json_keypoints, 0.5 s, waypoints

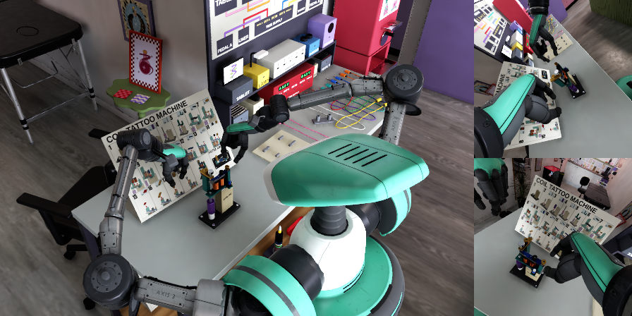R 462 -160 1111, 0 34 -94, 99 13 4, 13, tips 15 27 124, 16 67 126, 6 43 72, -10 40 63, -22 39 58. L 484 36 1140, 0 0 -100, -9 100 0, 10, tips 15 -29 125, 15 -65 125, 6 -43 74, -10 -40 66, -22 -39 60. Base. Camera -223 566 1950, 51 -56 -65, -74 -67 0
{"right": {"points": [462.8, -200.7, 1223.6, 445.9, -162.5, 1109.8, 479.1, -158.2, 1111.3], "thumb": [15.0, 26.6, 124.2], "index": [15.6, 67.0, 125.8], "middle": [6.5, 43.3, 71.6], "ring": [-10.1, 40.0, 62.6], "little": [-21.6, 39.1, 57.8]}, "left": {"points": [484.0, 36.4, 1260.4, 482.4, 51.5, 1140.4, 485.1, 21.3, 1140.4], "thumb": [15.3, -28.8, 124.5], "index": [15.1, -64.9, 125.5], "middle": [6.5, -43.4, 74.4], "ring": [-9.9, -40.0, 66.3], "little": [-21.6, -38.8, 60.0]}, "base": [0.0, 0.0, 0.000]}

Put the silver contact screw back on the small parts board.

{"right": {"points": [462.2, -124.1, 1259.8, 448.1, -132.1, 1139.7, 477.5, -115.7, 1139.9], "thumb": [15.2, 26.8, 124.3], "index": [15.6, 66.8, 125.7], "middle": [6.5, 43.3, 74.2], "ring": [-10.1, 39.7, 65.6], "little": [-21.6, 39.1, 59.8]}, "left": {"points": [484.1, 36.4, 1260.3, 482.5, 51.4, 1140.3, 485.1, 21.5, 1140.3], "thumb": [15.4, -28.6, 124.5], "index": [15.4, -64.2, 125.5], "middle": [6.4, -43.4, 74.5], "ring": [-9.9, -40.2, 67.0], "little": [-21.4, -38.8, 60.1]}, "base": [0.2, 0.1, 0.000]}
